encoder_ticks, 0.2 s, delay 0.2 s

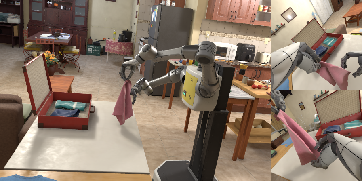R joints 51 34 -58 124 17 -61 121, 594 90 161, 8 84 -53, 100 -9 0, 40, tips 14 23 134, 25 79 135, 7 79 135, -11 79 131. L joints 136 70 -119 117 96 -39 47, 643 167 351, 8 -4 -100, -90 43 -9, 1, tips 17 -44 133, 25 -61 135, 7 -62 136, -11 -55 131. Torso joints 604. Base. Camera 942 1751 762, -22 -93 -29, -97 19 11
2623,2437,1391,3463,2239,1357,3427,40,14,23,134,25,79,135,7,79,135,-11,79,131,3590,2850,691,3378,3135,1608,2587,1,17,-44,133,25,-61,135,7,-62,136,-11,-55,131,604,0,0,2048

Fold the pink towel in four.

2618,2398,1378,3430,2210,1358,3427,39,14,23,134,25,78,135,7,78,135,-11,79,131,3590,2850,691,3378,3136,1608,2587,0,18,-58,128,23,-51,131,6,-55,133,-11,-55,131,604,0,0,2048
